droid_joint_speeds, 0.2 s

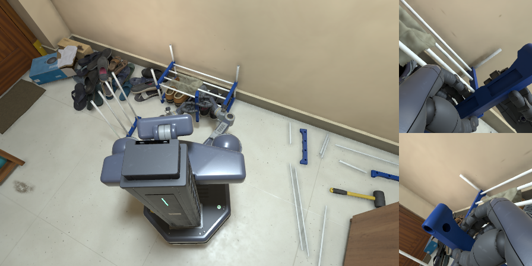R joints -39 32 81 72 60 -79 -10, 572 -78 362, 13 99 1, 99 -13 0, 22, tips 15 27 125, 21 64 125, 4 63 125, -12 63 122, -27 61 109. L joints 17 29 -49 50 129 -40 -24, 568 -59 291, -9 -99 -5, -99 9 5, 26, tips 15 -26 125, 21 -67 125, 4 -67 125, -12 -66 122, -28 -65 109. Torso joints 20. Base. Camera -328 -140 1586, 48 4 -88, -1 -100 -5

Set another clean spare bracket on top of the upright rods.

[0.00, 0.00, 0.00, 0.00, 0.00, 0.00, 0.00, 0.93, 0.000, 0.000, 0.000, 0.000, 0.000, 0.000, 0.000, 0.000, 0.000, 0.000, 0.000, 0.000, 0.000, 0.000, 0.000, 0.00, 0.00, 0.00, 0.00, 0.00, 0.00, 0.00, 0.90, 0.002, 0.010, -0.005, 0.000, 0.011, 0.000, -0.005, -0.016, 0.001, 0.000, -0.010, 0.001, 0.000, 0.010, 0.000, 0.000, 0.000, 0.000, 0.00]
